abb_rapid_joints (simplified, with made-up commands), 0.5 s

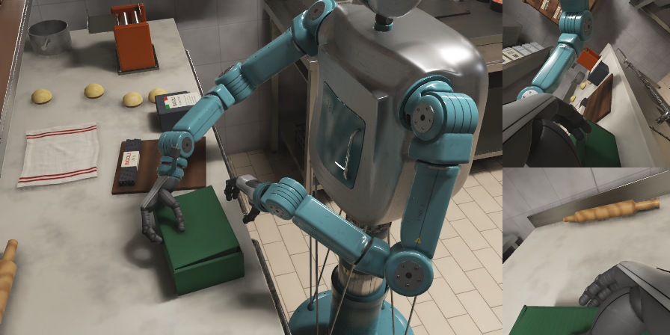R joints 51 25 -63 76 69 -36 68, 551 -3 85, -14 85 -50, 93 -5 -35, 43, tips 16 16 125, 21 73 125, 4 75 126. L joints 19 24 -40 119 51 -56 -35, 369 -12 96, 26 -32 -91, -15 92 -36, 55, tips 14 -12 124, 21 -82 125, 4 -81 125. Torso joints 422. Base. Camera 660 917 987, -26 -74 -62, -94 35 -3
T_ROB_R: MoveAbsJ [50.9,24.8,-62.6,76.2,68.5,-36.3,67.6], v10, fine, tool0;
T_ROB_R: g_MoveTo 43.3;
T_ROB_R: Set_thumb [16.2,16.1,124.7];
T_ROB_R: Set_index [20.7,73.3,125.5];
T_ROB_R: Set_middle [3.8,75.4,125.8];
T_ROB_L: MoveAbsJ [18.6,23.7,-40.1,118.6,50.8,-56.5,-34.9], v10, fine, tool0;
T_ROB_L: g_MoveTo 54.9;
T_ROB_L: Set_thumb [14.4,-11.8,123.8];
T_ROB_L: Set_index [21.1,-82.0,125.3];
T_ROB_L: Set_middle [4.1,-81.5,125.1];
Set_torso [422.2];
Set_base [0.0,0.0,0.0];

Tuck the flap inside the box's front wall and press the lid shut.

T_ROB_R: MoveAbsJ [60.3,21.4,-60.7,71.9,68.8,-59.2,92.3], v100, fine, tool0;
T_ROB_R: g_MoveTo 29.0;
T_ROB_R: Set_thumb [15.0,25.6,124.0];
T_ROB_R: Set_index [20.7,67.6,124.9];
T_ROB_R: Set_middle [3.7,72.5,125.2];
T_ROB_L: MoveAbsJ [37.2,21.3,-45.2,113.5,57.7,-74.7,-37.9], v150, fine, tool0;
T_ROB_L: g_MoveTo 55.0;
T_ROB_L: Set_thumb [14.5,-11.7,123.8];
T_ROB_L: Set_index [21.1,-82.2,125.3];
T_ROB_L: Set_middle [4.1,-81.6,125.1];
Set_base [0.1,0.0,0.0];
